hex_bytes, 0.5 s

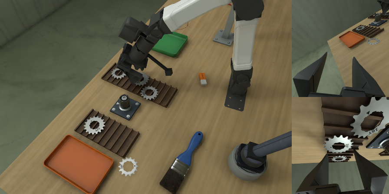R -46 631 600, -49 87 9, -17 1 -99, 75. L -89 557 31, -67 26 70, 70 55 46, 75. Camera 665, -1 79 61, 100 1 0

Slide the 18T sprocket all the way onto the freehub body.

83B7FC868800800800000800800800800800800000
